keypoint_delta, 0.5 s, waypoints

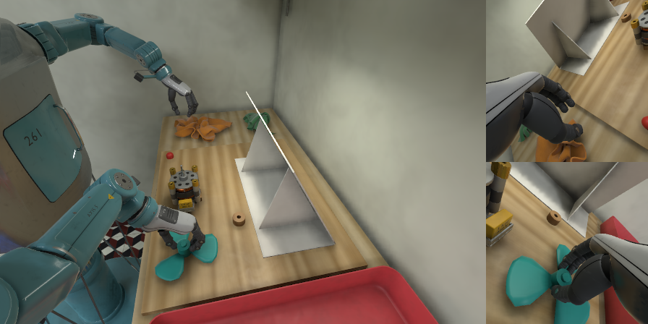R -141 502 339, 0 100 0, 100 0 5, 28, tips 15 24 124, 24 67 126, 7 68 125. L -223 380 828, 0 100 0, -98 0 20, 32, tips 15 -23 124, 24 -70 125, 6 -70 125. Base. Camera 547, 0 60 80, 100 -1 0

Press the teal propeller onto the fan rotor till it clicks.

R500487500517501500481501498t501513497i499493498m500495498 L500500500496500501504500499t500499500i500500500m500500500
